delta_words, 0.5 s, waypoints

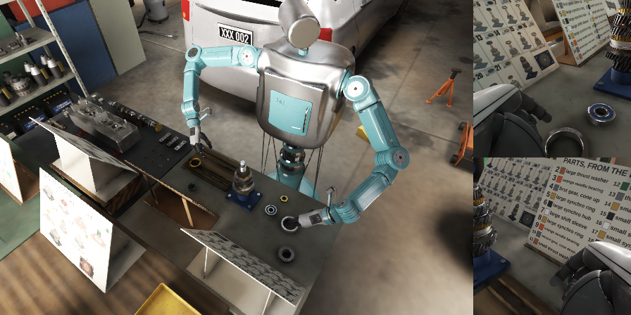R -184 974 936, 47 87 -17, -35 0 -94, 40, tips 15 9 124, 15 85 126, 6 43 74. L 213 1039 600, -23 84 49, 91 0 42, 59, tips 15 4 124, 15 -98 126, 6 -43 74. Base. Camera 1105, -3 74 68, 100 4 0

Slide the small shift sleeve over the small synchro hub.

R right 0 close 1i500500500m500500500 L left 29 down 41 away 1 tipaway 0 close 1t500499500i500501500m500500499 B500500500
